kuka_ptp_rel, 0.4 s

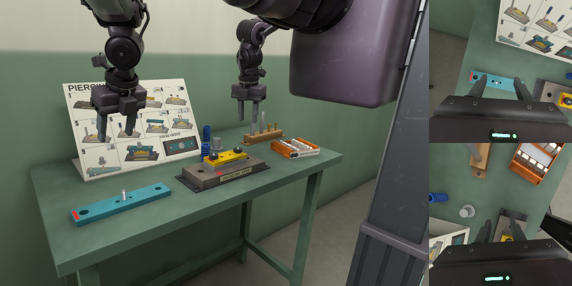R joints 109 26 -121 113 -70 5 69, 416 -128 152, 3 -12 -99, -97 -25 0, 41. L joints 116 84 -123 125 -67 -16 -49, 437 347 183, 35 2 -94, 7 -100 1, 60. Torso joints 829. Base. Camera -177 614 391, 67 -66 -34, -69 -72 4

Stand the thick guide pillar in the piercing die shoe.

R: PTP_REL {A1 4.92, A2 6.56, A3 -4.39, A4 0.94, A5 0.21, A6 -2.13, A7 -22.33}
L: PTP_REL {A1 0.00, A2 0.08, A3 0.00, A4 0.00, A5 0.00, A6 0.01, A7 -0.07}
